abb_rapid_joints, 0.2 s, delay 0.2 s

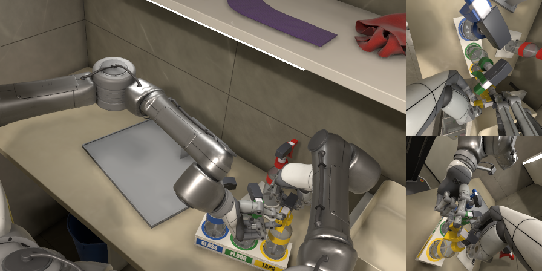R joints 78 66 -65 85 126 -71 -80, 693 -267 234, 26 7 -96, -29 96 -1, 17, tips 15 31 134, 25 64 135, 8 64 134, -11 47 60. L joints 94 11 -77 82 -133 57 66, 633 -285 225, 78 -62 -4, 3 -3 100, 2, tips 16 -38 134, 17 -63 135, 7 -49 68, -11 -47 60. Torso joints 716. Base. Camera 29 -606 976, 55 55 -63, 75 -65 10
T_ROB_R: MoveAbsJ [78.1,66.0,-64.8,85.4,126.1,-71.0,-79.9], vmax, fine, tool0;
T_ROB_R: g_MoveTo 16.7;
T_ROB_R: Set_thumb [15.4,31.5,134.0];
T_ROB_R: Set_index [24.9,64.4,135.3];
T_ROB_R: Set_middle [7.9,64.3,134.4];
T_ROB_R: Set_ring [-11.0,47.0,60.1];
T_ROB_L: MoveAbsJ [93.6,11.1,-77.2,82.0,-133.3,57.1,65.7], vmax, fine, tool0;
T_ROB_L: g_MoveTo 2.0;
T_ROB_L: Set_thumb [16.5,-37.6,133.6];
T_ROB_L: Set_index [17.1,-62.9,134.9];
T_ROB_L: Set_middle [7.3,-48.6,67.9];
T_ROB_L: Set_ring [-11.5,-46.8,60.3];
Set_torso [716.2];
Set_base [0.0,0.0,0.0];

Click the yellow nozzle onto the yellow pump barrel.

T_ROB_R: MoveAbsJ [77.9,66.6,-64.7,86.2,126.2,-71.0,-79.6], vmax, fine, tool0;
T_ROB_R: g_MoveTo 1.5;
T_ROB_R: Set_thumb [21.4,68.3,118.1];
T_ROB_R: Set_index [22.1,45.8,127.8];
T_ROB_R: Set_middle [5.7,46.9,125.0];
T_ROB_R: Set_ring [-11.0,46.4,60.0];
T_ROB_L: MoveAbsJ [93.6,11.2,-77.3,80.8,-132.8,56.8,64.6], vmax, fine, tool0;
T_ROB_L: g_MoveTo 0.0;
T_ROB_L: Set_thumb [18.4,-72.5,116.7];
T_ROB_L: Set_index [24.1,-29.1,117.0];
T_ROB_L: Set_middle [7.3,-48.6,67.8];
T_ROB_L: Set_ring [-11.5,-46.9,60.3];
Set_base [-0.1,0.0,0.0];
